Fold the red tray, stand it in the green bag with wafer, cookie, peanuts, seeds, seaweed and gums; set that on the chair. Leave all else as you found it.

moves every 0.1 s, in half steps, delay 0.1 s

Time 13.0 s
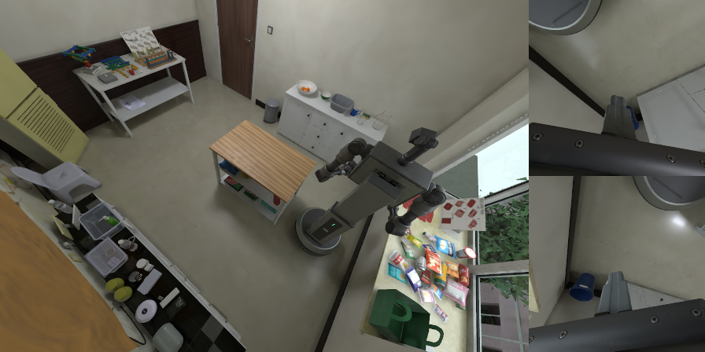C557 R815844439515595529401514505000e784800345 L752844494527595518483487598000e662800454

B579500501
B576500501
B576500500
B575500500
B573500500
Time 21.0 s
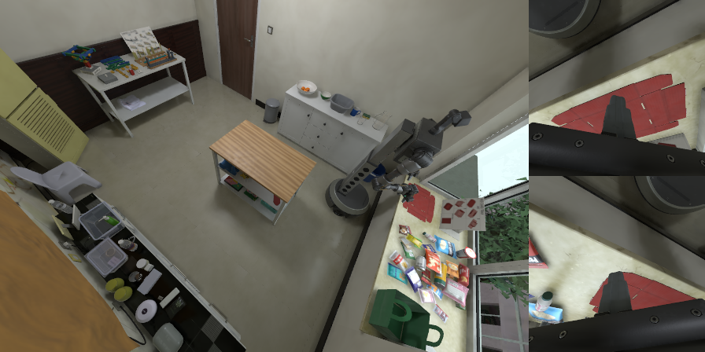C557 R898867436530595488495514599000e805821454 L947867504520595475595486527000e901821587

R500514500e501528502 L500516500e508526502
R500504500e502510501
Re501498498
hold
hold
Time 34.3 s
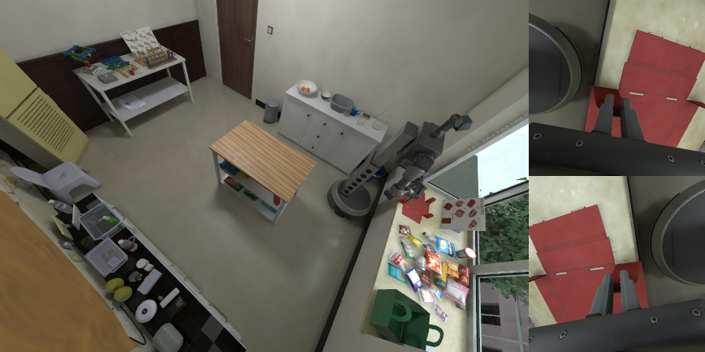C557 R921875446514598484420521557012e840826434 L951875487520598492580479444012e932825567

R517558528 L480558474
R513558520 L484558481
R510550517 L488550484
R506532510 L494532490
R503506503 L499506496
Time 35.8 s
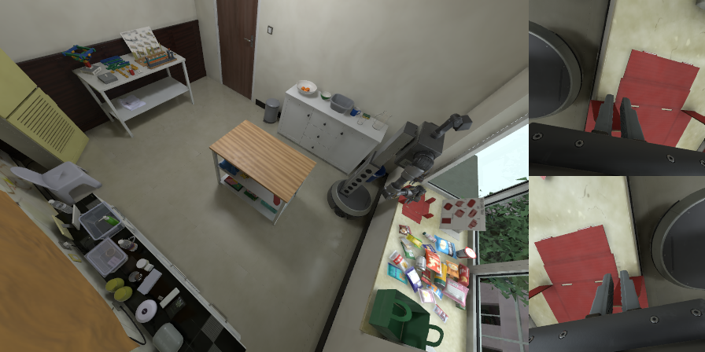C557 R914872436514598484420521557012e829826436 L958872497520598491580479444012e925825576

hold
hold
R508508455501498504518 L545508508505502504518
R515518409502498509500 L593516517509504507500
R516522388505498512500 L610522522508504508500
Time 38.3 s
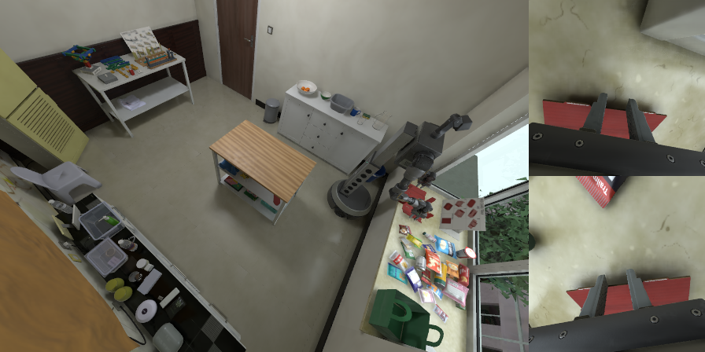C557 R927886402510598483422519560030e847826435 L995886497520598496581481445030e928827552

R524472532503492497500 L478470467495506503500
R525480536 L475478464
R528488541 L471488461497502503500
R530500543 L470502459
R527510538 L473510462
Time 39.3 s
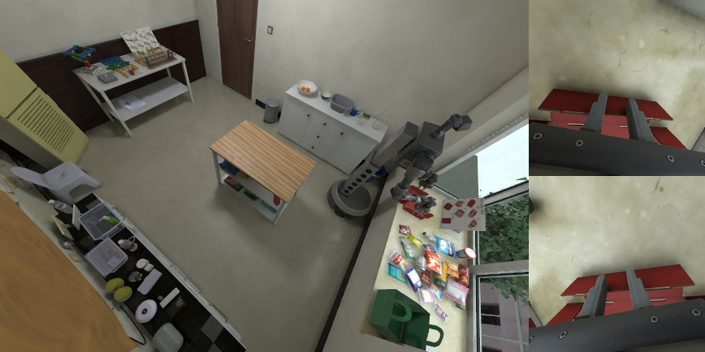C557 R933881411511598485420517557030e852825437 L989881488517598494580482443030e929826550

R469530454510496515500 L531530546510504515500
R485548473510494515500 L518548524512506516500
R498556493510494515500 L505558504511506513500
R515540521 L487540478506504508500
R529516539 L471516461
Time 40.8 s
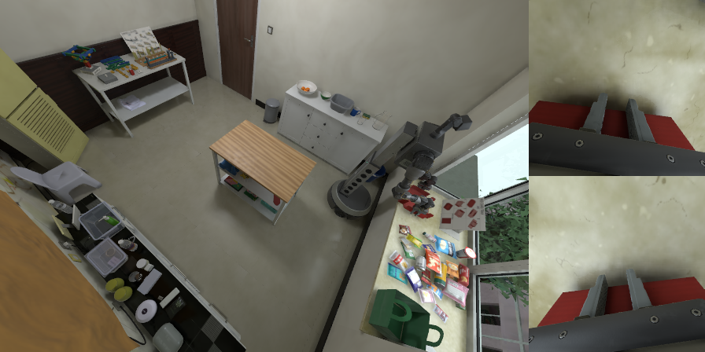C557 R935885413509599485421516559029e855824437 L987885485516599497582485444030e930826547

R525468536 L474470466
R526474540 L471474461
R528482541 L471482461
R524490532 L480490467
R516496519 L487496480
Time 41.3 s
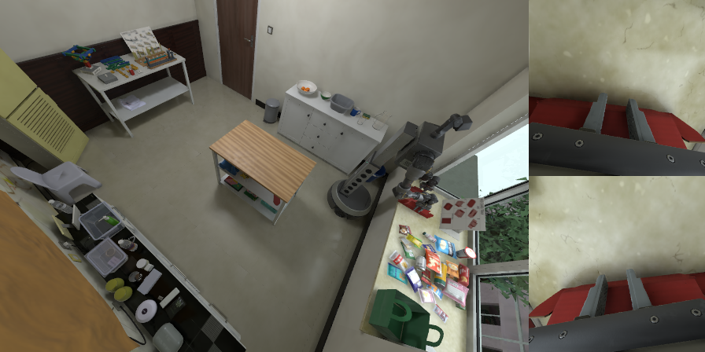C557 R941878422510599487420516557030e859824439 L981878476516599495580484442030e931825544

R501500502 L497500497
R484500481 L513500520
R470500459 L530500543
R460494443 L540494557
R460478443 L540478557
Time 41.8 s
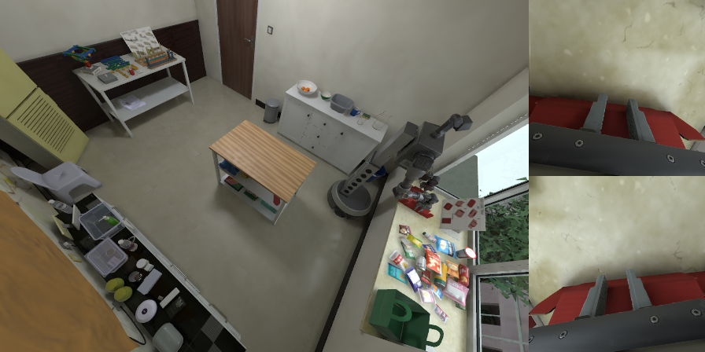C557 R939878419510599487420516558030e857824439 L983878479516599495580484442030e931826546

R468436458 L531436544
R483402472 L520402526e533496517
R491424487 L509424511
L503468505
R500496500 L500496500
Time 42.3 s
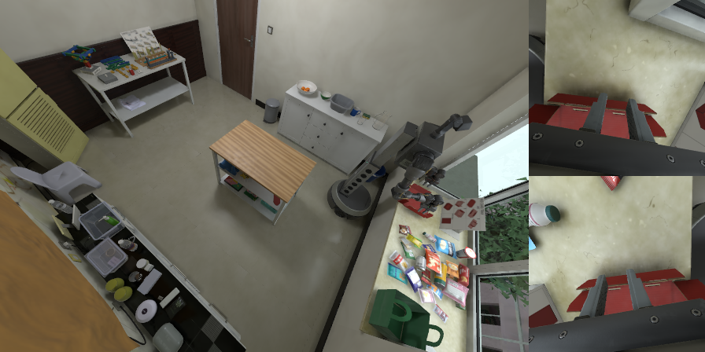C557 R932862410510599487420516558030e854825437 L989863489516599494580484442030e934825551

hold
hold
hold
L474498460491500495540
R509500498500500500470 L448496417484500491540
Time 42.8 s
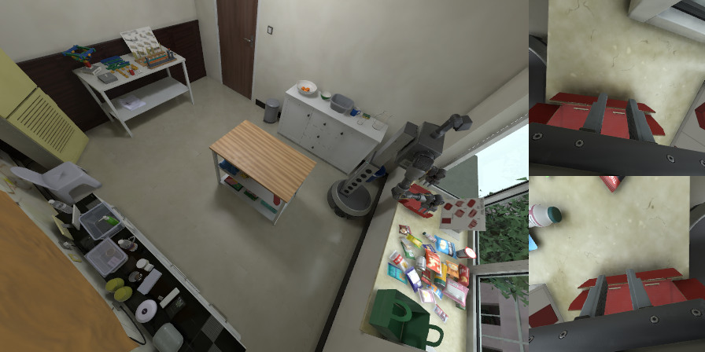C557 R932862410510599487420516558030e854825437 L989862488516599494580484443030e934825550

R546500484501500502500 L431496398483500493540
R590500469503500505500 L431500398488500499540
R614500461506498510500 L433512403495502503540
R616502463508498515500 L439528413500502506539
R606504469508500515500 L455552444510500509500
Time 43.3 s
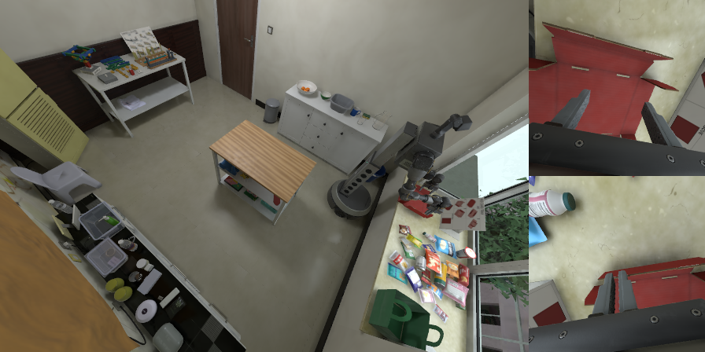C557 R950863403505599490419509557000e878815431 L972863463519597485579476444093e933824540

R598508477507500512500 L472576474518500511500
R594516484502500501500 L487596494525500513500
R598526490495500482500 L495608505531500515500
R574546502491500473500 L496598507525500513500
R534564520493500473500 L496572505513500506500
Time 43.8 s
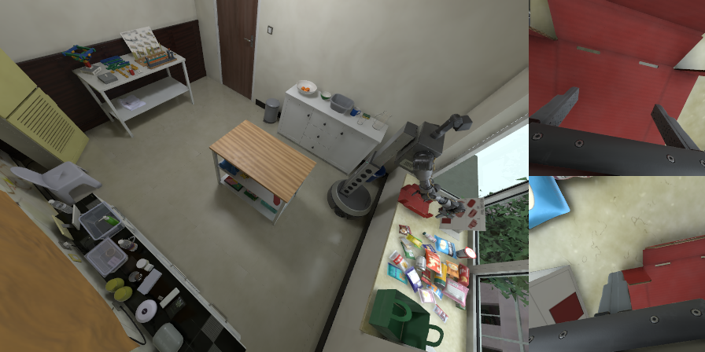C557 R976867399505600492419509557000e901797428 L967886458508600505581497442110e932820524

R496560528495500480500 L497540503504500501500
R477534529
R473508522501500498500
R472492519505500505500
R462490525506500510500
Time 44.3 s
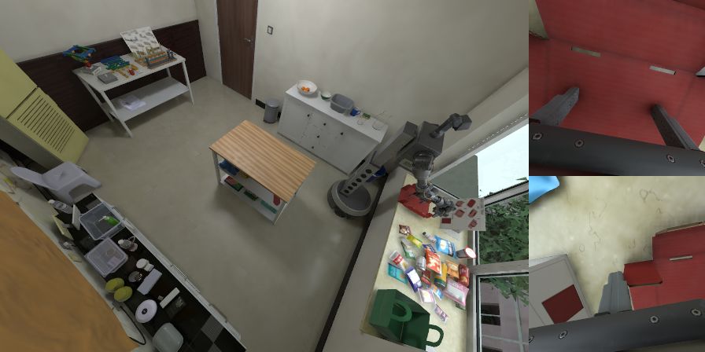C557 R975875404516598489420520557000e894805432 L967891458506599508581500442110e932819522

R457490530507500512500 L499520504
R453496535509500513500
R454502539511500513500
R453510543511500513500
R455518544510500515500
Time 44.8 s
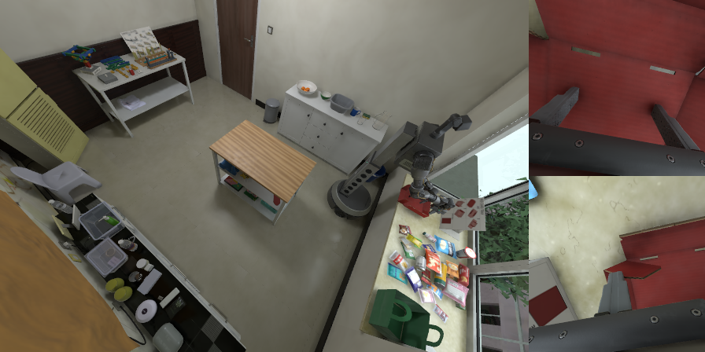C557 R964871413507600495419509558000e885813437 L967891458506599508581500442110e932819522

R460526539509500513500
R471532529
R477534523503500505500
R479534517
R495514503
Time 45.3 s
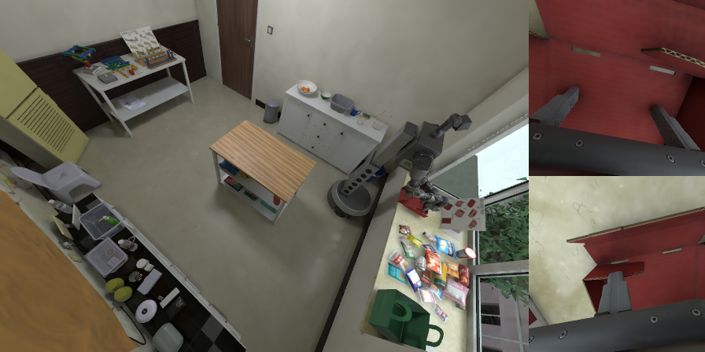C557 R956876421501600499419501558000e881815440 L967891458506599508581500442110e932819522

R520482481
R540448461494500490500
R542424452482500474500
R530430460479500471500
R514464479488500482500
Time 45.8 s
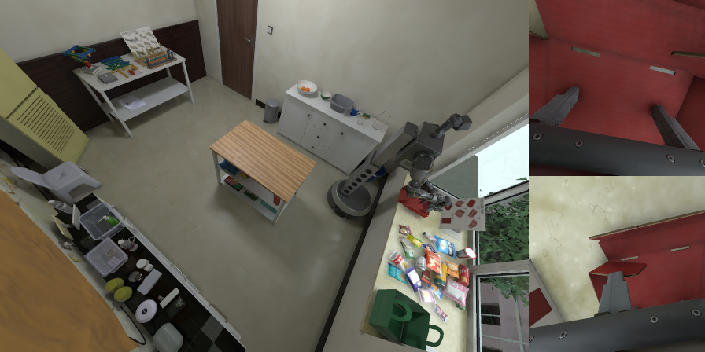C557 R961866415511599492419514558000e879816437 L967891458506599508581500442110e932819522

hold
hold
R502502499
R482498512496500491540
R448490538491500471540
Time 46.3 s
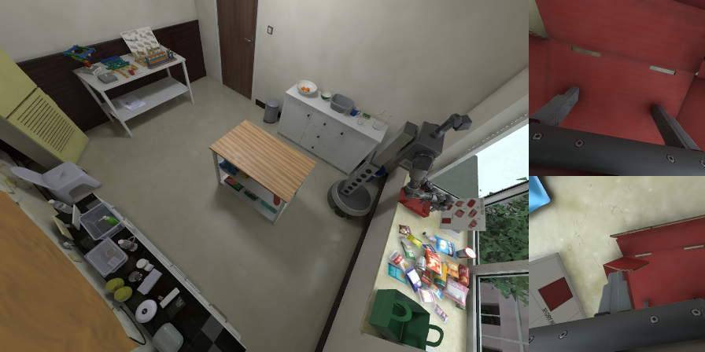C557 R962863413517598488420520557000e876818436 L967891458506599508581500442110e932819522

R417484560492500462540
R404480571494500467540
R403486573499498481540
R401496574504498495540
R399508574507498504540e413498468
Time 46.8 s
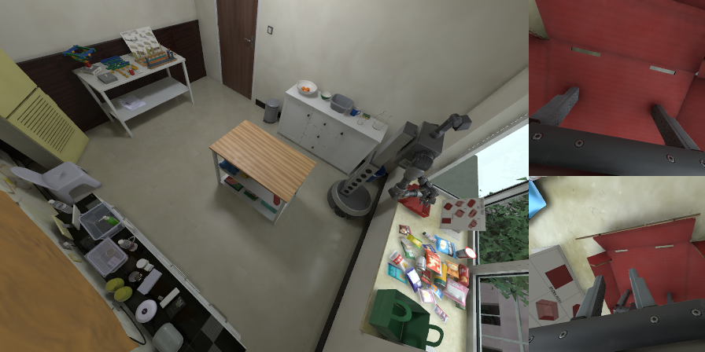C557 R940859430539590483428542555051e841826435 L967891458506599508581500442110e932819522

R397522571509500513540e430492466
R419546552508500525538e464500503
R462576518505500541500e517510552
R499574498505500541500e548514565
R518540488504500524500e547506540
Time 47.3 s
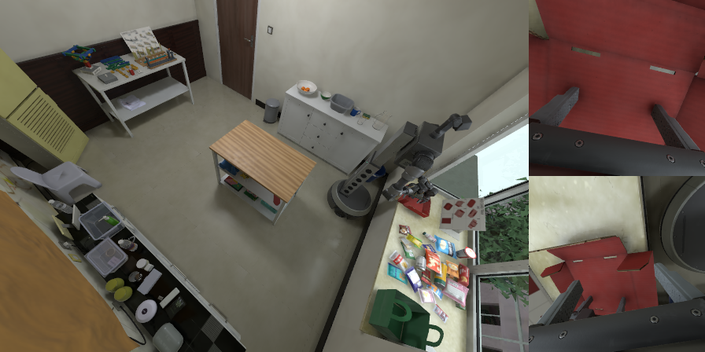C557 R922868442524596488422527557110e834826435 L967891458506599508581500442110e932819522

R526504480499500504500e529500506
R532482474495500495500e521496483
R539474471492500490500e522494473
R544476469493500488500e523494471
R551482464492502485500e525492470
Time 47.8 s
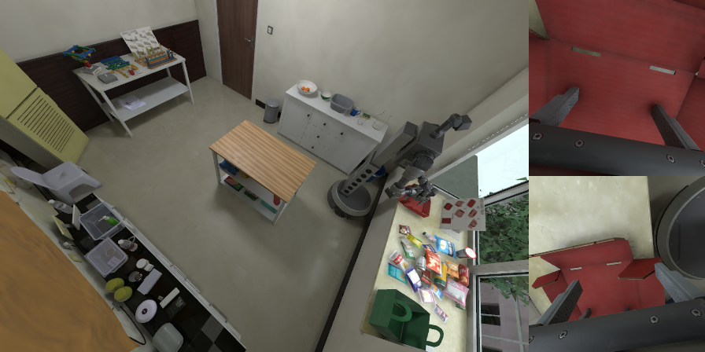C557 R929869437519597486421523556110e843826436 L967891458506599508581500442110e932819522

R556490464490504485500e529490464
R556500464488508484500e529488462
R555510465488510484500e530488460
R550518468489508487500e526488466
R543524472491506487500e522488473
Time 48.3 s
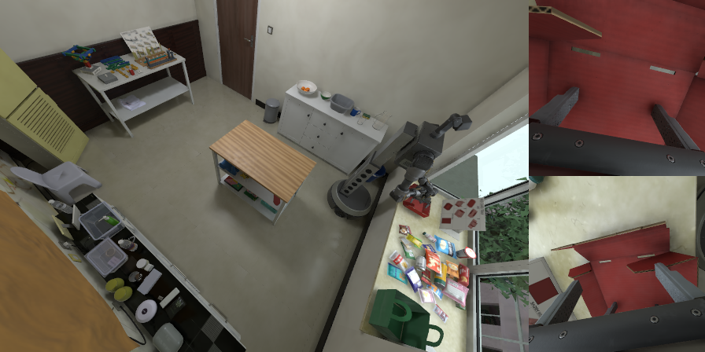C557 R942867429529593476428538558110e851823428 L967891458506599508581500442110e932819522

R533526478491504489500e516490480
R526528482492502490500e510494486
R520526487500500500500
R513526489512500516500
R510526492517500519500
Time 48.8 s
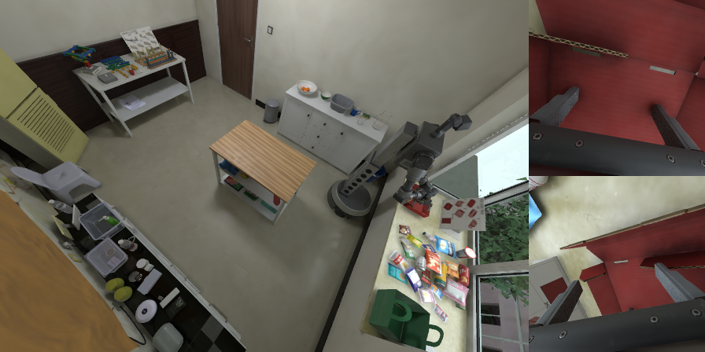C557 R948872425534590471431544558110e854822426 L967891458506599508581500442110e932819522

R508522494513500514500
R500520500509498507476
R487524509503496505500
R481526517503492505460
R476530520506488510460
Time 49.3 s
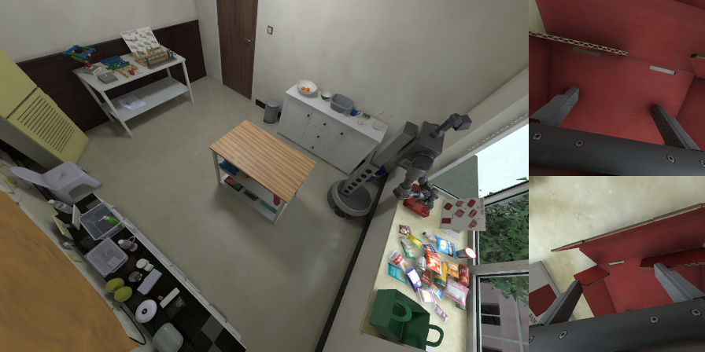C557 R949875425525595480427532560098e857824435 L967891458506599508581500442110e932819522

R479530515510488515460
R482530512515492521473
R488530505518498526477
R496532499523500531500
R502528494519500528500
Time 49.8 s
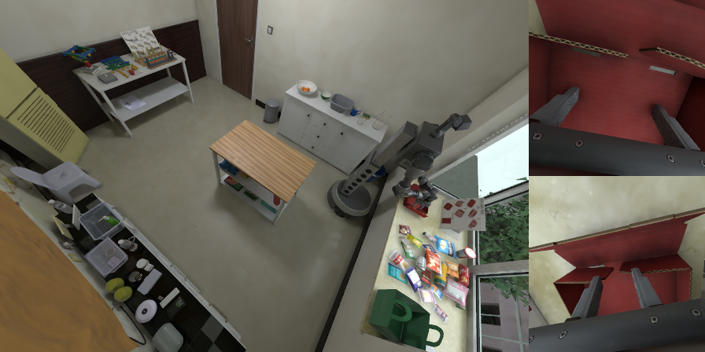C557 R944879429513599491420516557041e861824443 L967891458506599508581500442110e932819521

hold
R504520493503500503500
hold
hold
hold
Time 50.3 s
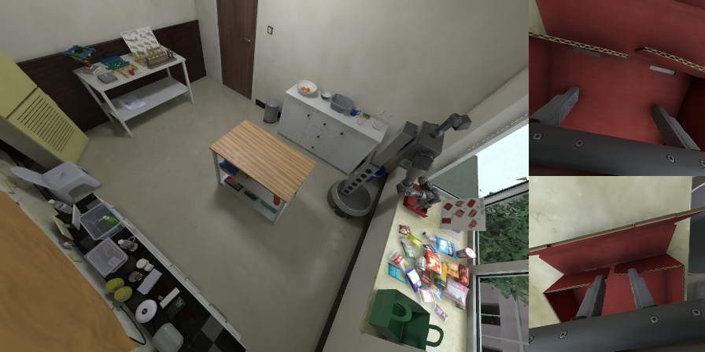C557 R944880430500600500418500558035e868822445 L967891458506599508581500442110e932819521

Le504504509
hold
Le513502514
hold
L499520504500500500470e518500511
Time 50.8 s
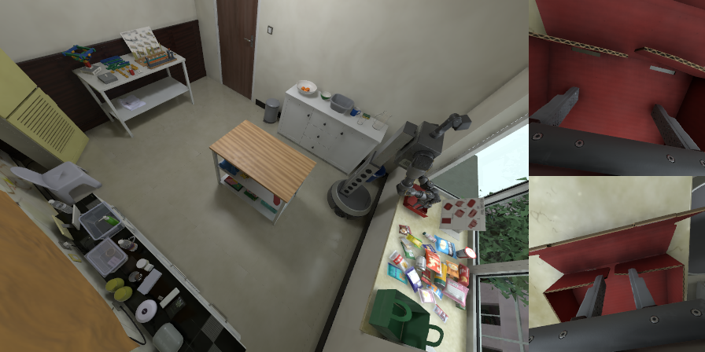C557 R944880430500600500418500558036e868822445 L967891458506600508581500442110e934819523

L499482502493500496500e506510531
L501428498484498491500e488522553
L506396493472484488500
L506402493465466490500
L509418498464452496500
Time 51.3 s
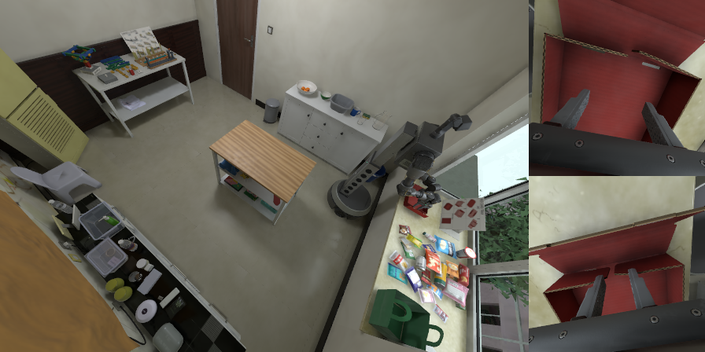C557 R944880429501600500418501558036e869822445 L967874457512599491587485453080e931823533

L515424504463448500500
L529442524466444503500
L544464550471442507500
L559482566475440508500
L563494573479440509500
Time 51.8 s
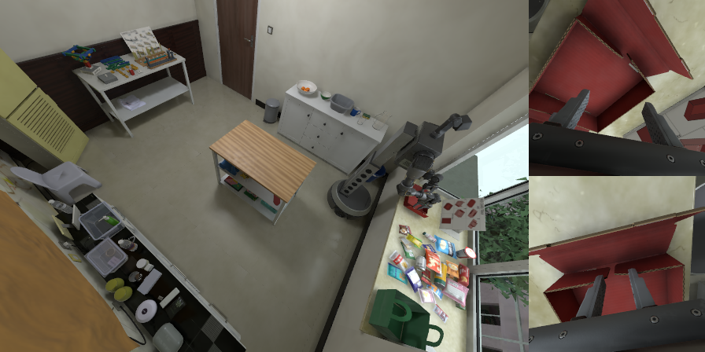C557 R944880429501600500418501558036e868822445 L975861466518594471598482505080e920827543

L562500575479438507500
L562502575479438507500
L563502573480438505500
L565502574482438503500
L563508573486438505500
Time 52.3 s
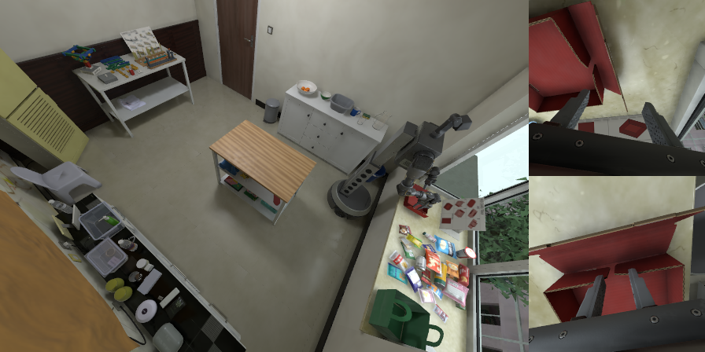C557 R944880429501600500419501558036e868822445 L989861484529590467584493554080e912827545

L558524574492438508500
L540564557507454521500
L518606534523478536500
L484588489523494531500
L455530444512498516500
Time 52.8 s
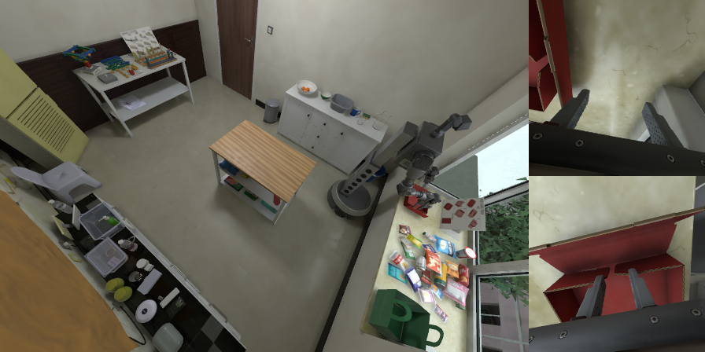C557 R944880429500600500419500558036e868822445 L997877496521596484558501581080e921827547

L447488429494480500500
L456476442477452494500e474502503
L461484454469438493500
L460492450467440493500
L464500449471452494500
